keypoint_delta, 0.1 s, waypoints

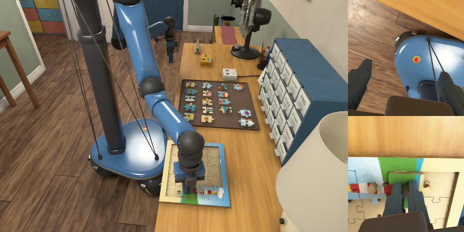R 51 712 460, 0 100 0, -99 0 -12, 11. L -23 697 1433, 0 100 0, 13 0 -99, 94. Base. Camera 750, 0 64 77, 100 0 0

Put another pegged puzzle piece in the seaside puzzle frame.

R500507500489499498511499501 L501499500499501501498500501 B500500500
